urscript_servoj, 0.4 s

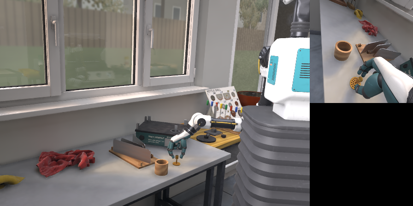R joints -7 13 100 22 -55 1, 409 -262 808, 0 17 -99, 100 2 0, 27, tips 15 25 124, 24 67 125, 6 68 125, -10 40 66, -21 39 60. Torso joints 457. Base. Camera 464 1091 1394, 5 -97 -22, -100 -6 4
servoj([-0.1288, 0.2213, 1.7434, 0.3755, -0.9581, 0.0230])
rq_move(182)
set_thumb([0.015, 0.025, 0.124])
set_index([0.024, 0.067, 0.125])
set_middle([0.006, 0.068, 0.125])
set_ring([-0.010, 0.040, 0.066])
set_little([-0.021, 0.039, 0.060])
set_torso([0.457])
set_base([0.000, 0.000, 0.0000])

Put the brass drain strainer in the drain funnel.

servoj([-0.1295, 0.2205, 1.7433, 0.3740, -0.9568, 0.0236])
rq_move(209)
set_thumb([0.015, 0.030, 0.124])
set_index([0.024, 0.062, 0.125])
set_middle([0.006, 0.063, 0.125])
set_little([-0.021, 0.039, 0.059])
set_base([0.000, 0.000, -0.0006])
